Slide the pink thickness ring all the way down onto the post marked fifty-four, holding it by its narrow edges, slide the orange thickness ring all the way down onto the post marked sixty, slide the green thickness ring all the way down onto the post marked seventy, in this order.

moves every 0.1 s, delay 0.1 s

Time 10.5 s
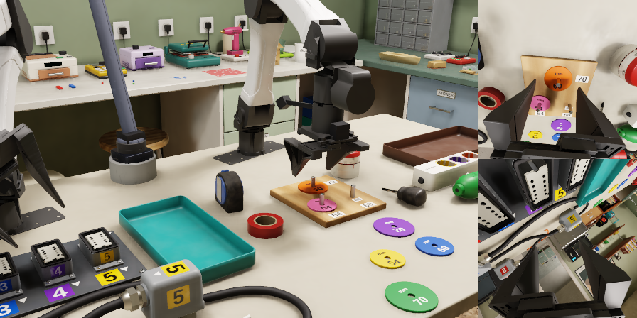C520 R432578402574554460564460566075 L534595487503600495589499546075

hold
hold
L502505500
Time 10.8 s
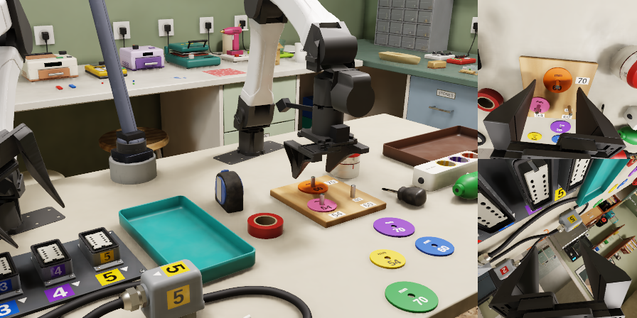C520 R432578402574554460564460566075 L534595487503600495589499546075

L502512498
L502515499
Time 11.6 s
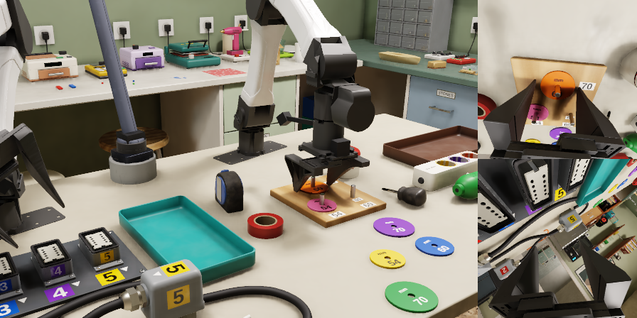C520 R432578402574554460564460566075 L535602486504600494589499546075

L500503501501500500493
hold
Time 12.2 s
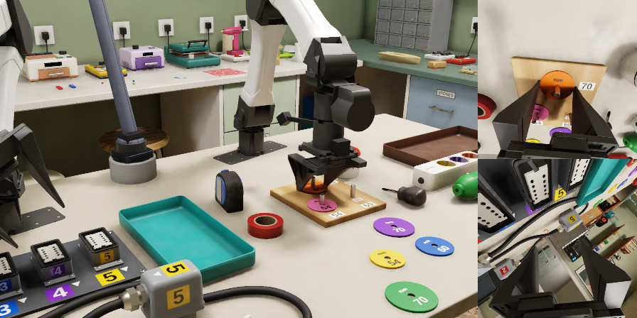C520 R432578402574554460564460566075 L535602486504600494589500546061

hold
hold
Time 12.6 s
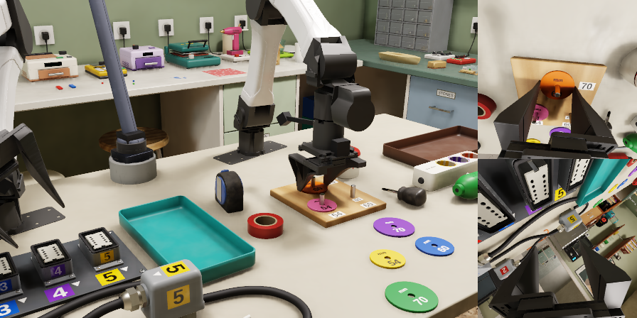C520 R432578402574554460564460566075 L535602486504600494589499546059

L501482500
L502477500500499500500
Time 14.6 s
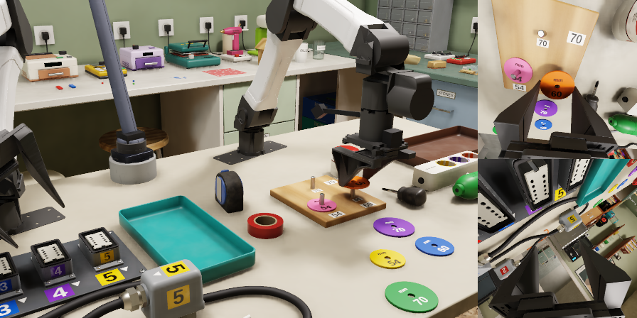C520 R432578402574554460564460566075 L553595476505600494583500556059

L500509501
L500508501
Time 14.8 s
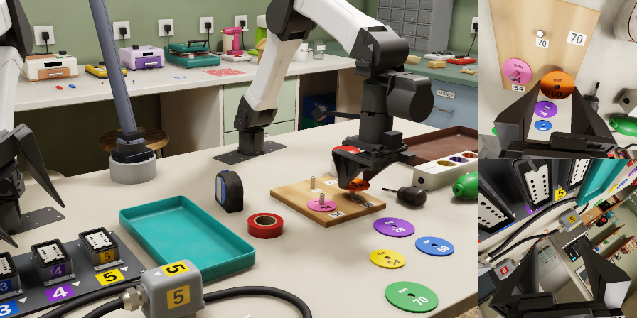C520 R432578402574554460564460566075 L553596475505600494583500556059

hold
L500503501501500500500
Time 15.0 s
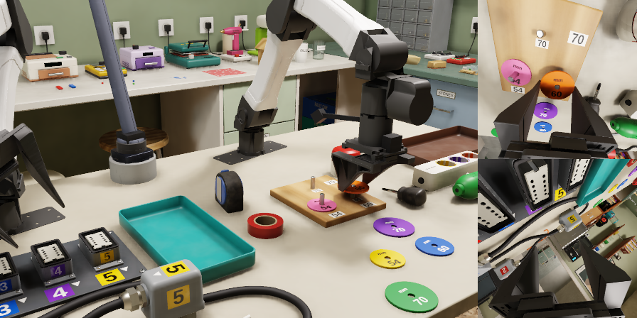C520 R432578402574554460564460566075 L553597476505600494583500556059

hold
hold
L501508501
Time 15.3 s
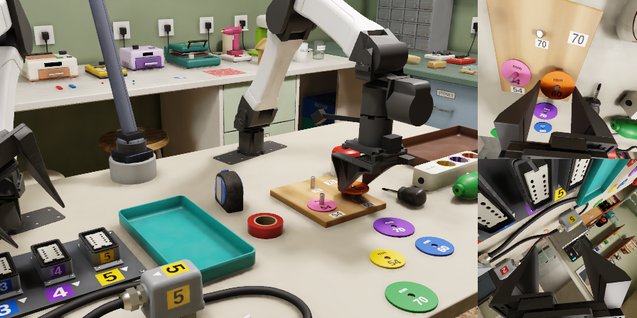C520 R432578402574554460564460566075 L553598476505600494583500556059

L500513501
L500514501
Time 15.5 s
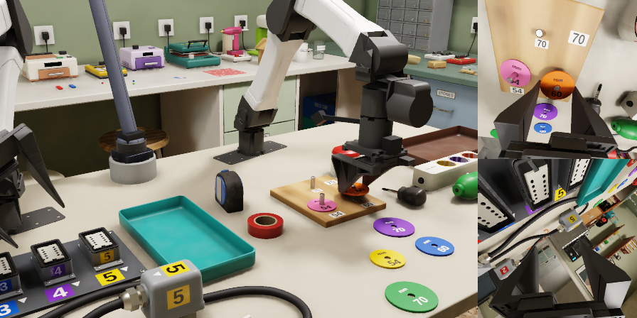C520 R432578402574554460564460566075 L553599475505600494583500556059

L500511501
L501507500
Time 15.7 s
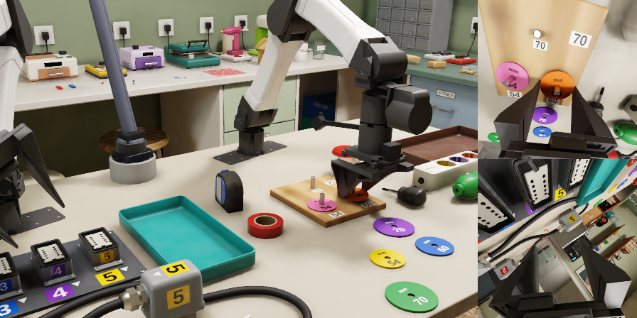C520 R432578402574554460564460566075 L553601475504600494583500556059

hold
hold
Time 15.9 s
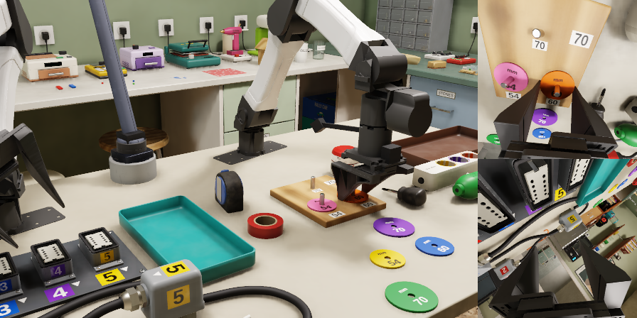C520 R432578402574554460564460566075 L553602475504600494583500556059

L500503501501500500516
hold
hold
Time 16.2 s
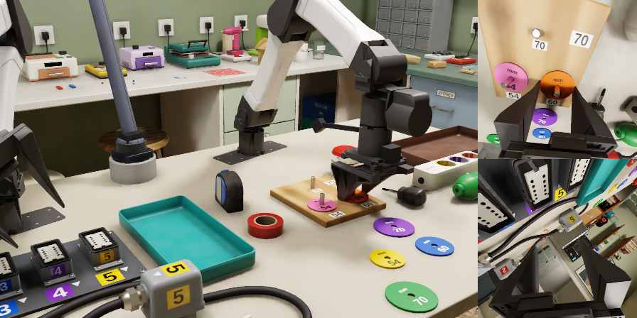C520 R432578402574554460564460566075 L553602475504600494583500556065

hold
L500497501
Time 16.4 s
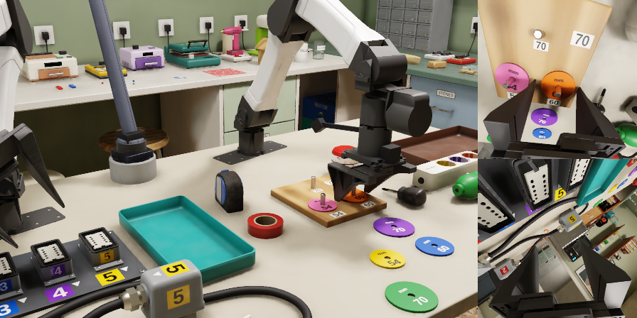C520 R432578402574554460564460566075 L553602475504600494583500556075

L500486501
L501475495498500499500
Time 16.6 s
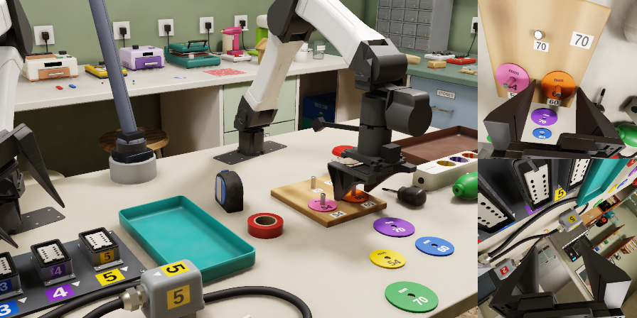C520 R432578402574554460564460566075 L553601476504600494583500556075

L503466483494502496500
L504468467491503494500
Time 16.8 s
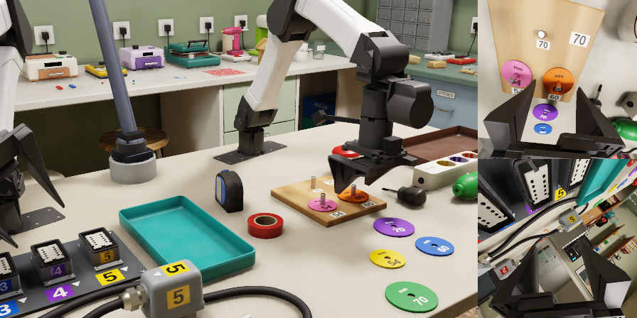C520 R432578402574554460564460566075 L553596474504600493583500556075

L503481452489504494500
L503493443488504494500
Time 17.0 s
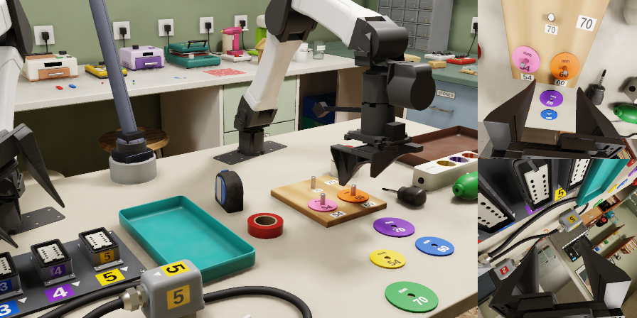C520 R432578402574554460564460566075 L554590467508599486584500554075

L502499441487504494500
L502501440487504494500
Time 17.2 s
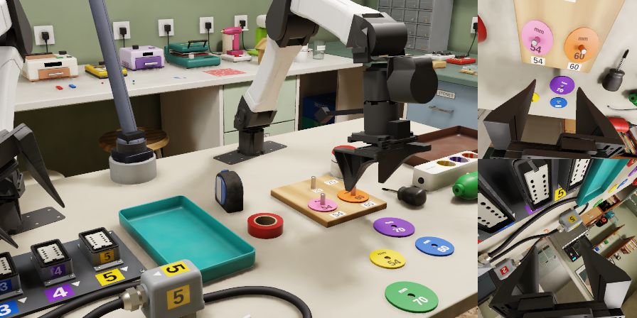C520 R432578402574554460564460566075 L554589455512597477586501551075

L502501440487505493500
L502501439486505493500
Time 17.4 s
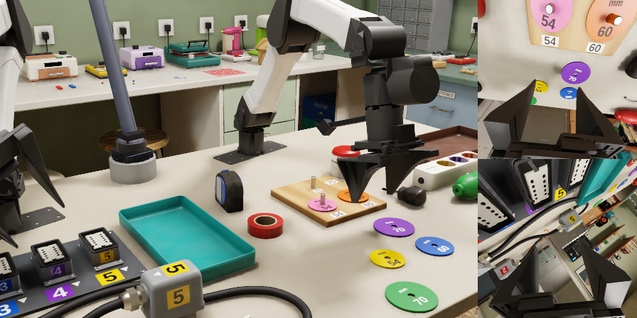C520 R432578402574554460564460566075 L555589444515593468587502549075

L502499439486505493500
L503498439486505493500
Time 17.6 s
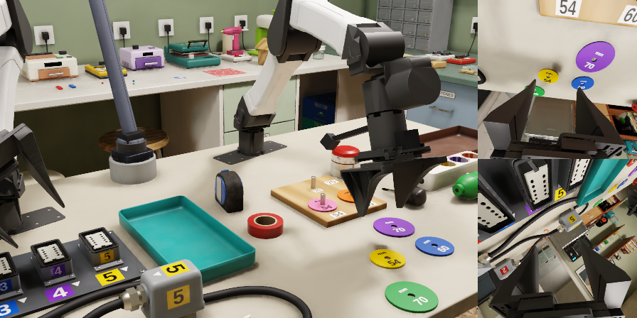C520 R432578402574554460564460566075 L555589432519589458589503545075

L503498441487505494500
L503501445488505494500
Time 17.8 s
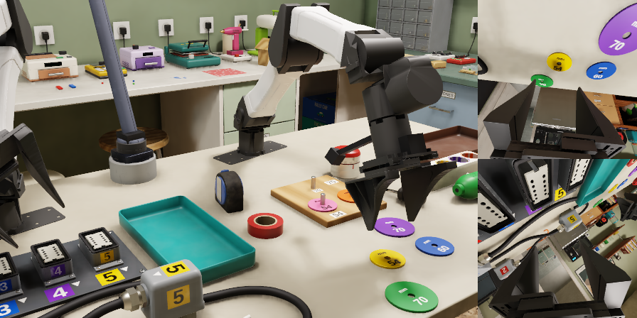C520 R432578402574554460564460566075 L556588420521583449591503542075

L503505450489504494500
L501513462492504495500
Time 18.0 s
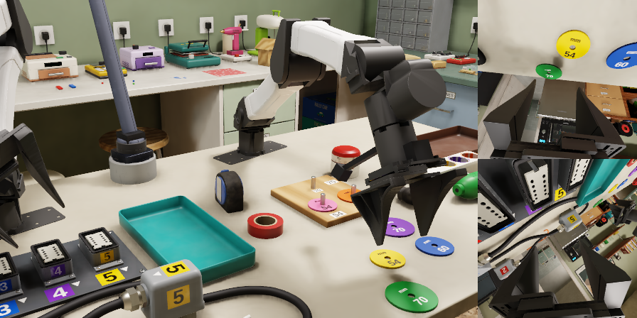C520 R432578402574554460564460566075 L557587409523577440592503539075

L500521475494503496500
L499521488496502498500
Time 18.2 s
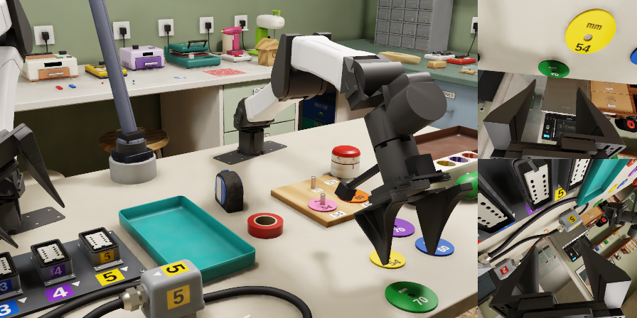C520 R432578402574554460564460566075 L557590402524573436593502537075

L500507493
hold
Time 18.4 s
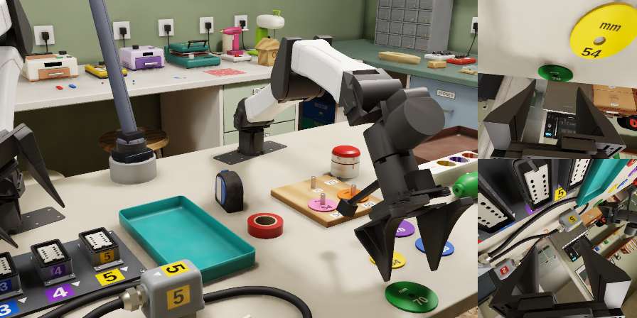C520 R432578402574554460564460566075 L557595400524571434593502536075

hold
L499492499499501499500
hold
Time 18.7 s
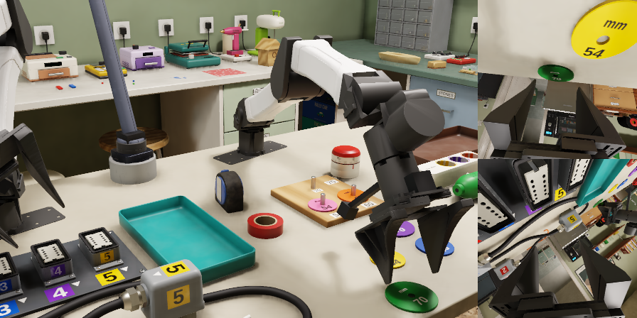C520 R432578402574554460564460566075 L557595400524571434593502536075

hold
L498499494498500499500
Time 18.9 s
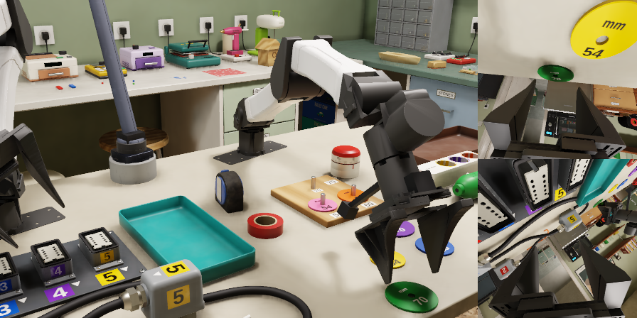C520 R432578402574554460564460566075 L557596400524571434593501536075

L497505490
L498510489497500499500
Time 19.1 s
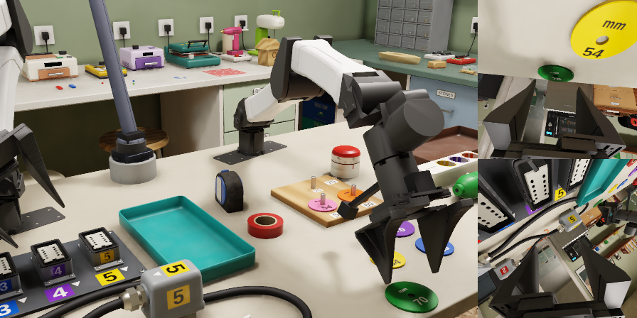C520 R432578402574554460564460566075 L557596400524571434593501536075

L500514493
L500515497
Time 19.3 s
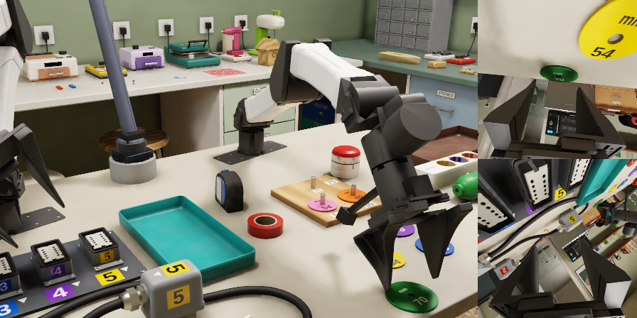C520 R432578402574554460564460566075 L556597397525569432593501536075

L498515500
L499512501
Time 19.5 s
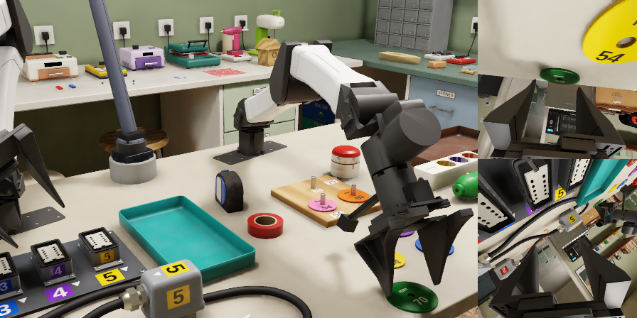C520 R432578402574554460564460566075 L556599396525568431593501536075

hold
hold
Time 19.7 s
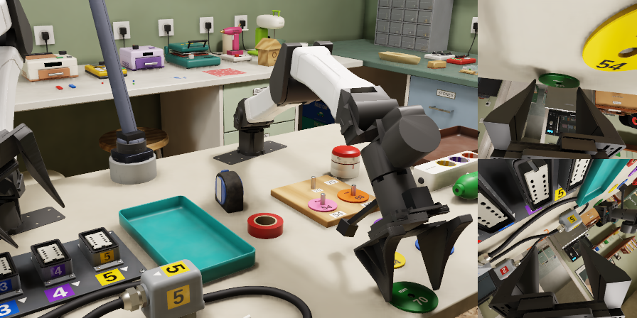C520 R432578402574554460564460566075 L556601397525569432593501536075

L499505500
L499507501
hold
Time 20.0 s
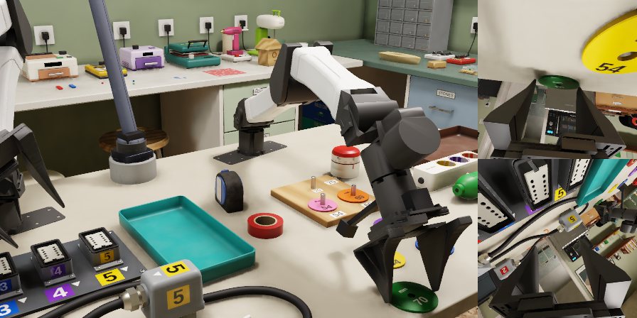C520 R432578402574554460564460566075 L557601397525569432593501536075

hold
L499508501501500500493
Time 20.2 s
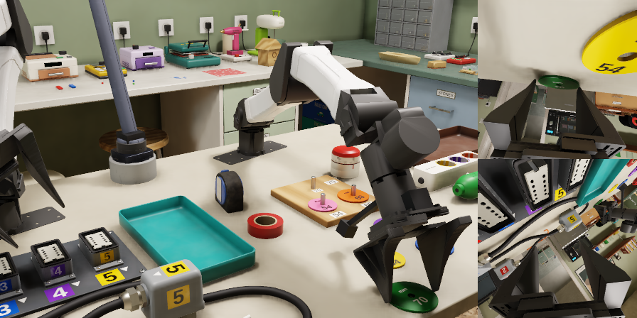C520 R432578402574554460564460566075 L556600397525568431593501536075

hold
hold
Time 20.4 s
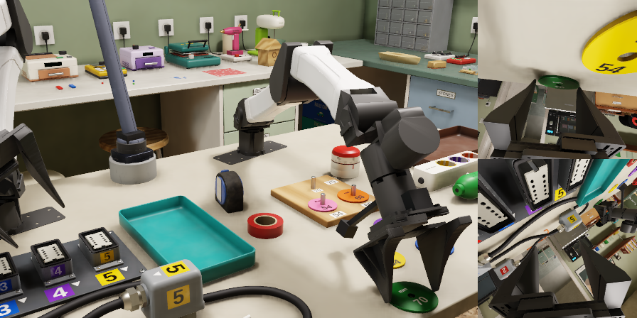C520 R432578402574554460564460566075 L556600396525568431593501536073

L499508502502500500493
hold
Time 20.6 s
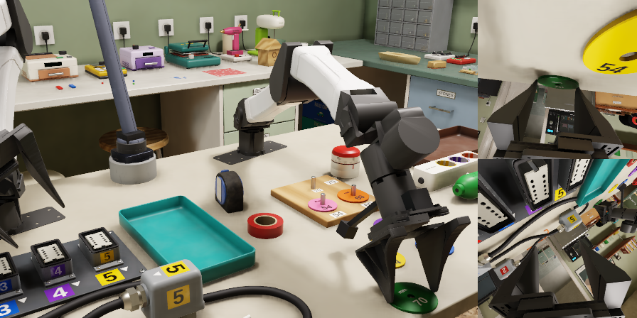C520 R432578402574554460564460566075 L556601396525568431593501536069

hold
L499505502
L499492502
